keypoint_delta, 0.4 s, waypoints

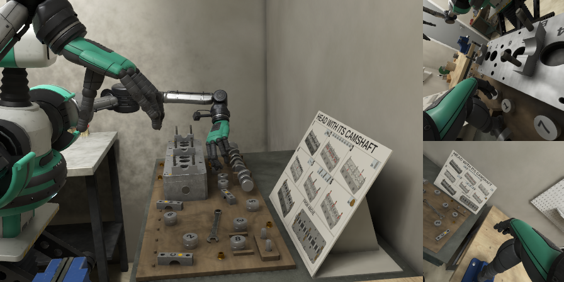R -152 127 616, 1 100 0, 100 -1 7, 96, tips 15 -12 123, 21 106 124, 4 106 125, -13 107 122, -28 104 102. L 17 411 1256, 28 95 -13, 44 0 90, 47, tips 15 -16 124, 24 -78 125, 6 -78 125, -10 -40 66, -21 -39 60. Base. Camera 1341, -1 26 97, 100 5 0

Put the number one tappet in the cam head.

R500500500t500500500 L499543499502499503498499495t500501500i500501500m500500500r500500500l500500500 B500500500
